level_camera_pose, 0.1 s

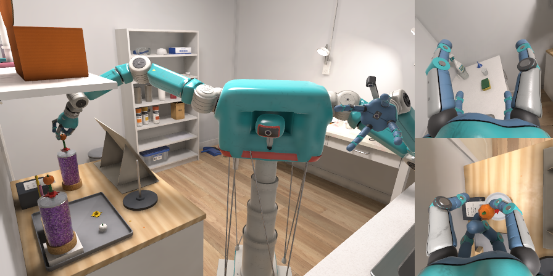R -647 412 1147, -53 83 16, 80 55 -23, 11, tips 0 -41 123, 23 0 126, 0 -17 79, -14 0 127. L 375 185 614, -71 7 -70, -67 -34 66, 126, tips 0 73 123, 73 0 123, 0 -73 123, -73 0 123. Base. Camera 674, 0 34 94, 100 -1 0
R338603537447583516580555477011t500500500i500500500m500500500r500500500 L594546403429507430433466566126t500500500i500500500m500500500r500500500 B500500500

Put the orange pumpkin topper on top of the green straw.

R338604537447583516580555477011i491500497r510500496
